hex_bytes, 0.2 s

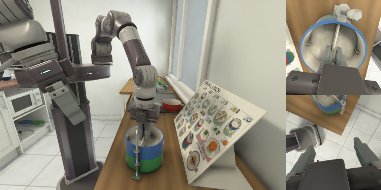R -169 131 293, 30 93 20, 54 0 -84, 94. L 10 286 403, 1 100 0, -95 1 30, 13. Base. Camera 1250, 0 30 95, 100 -1 0

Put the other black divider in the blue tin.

8008008008008008000007DA81563E800800800DC9800800800
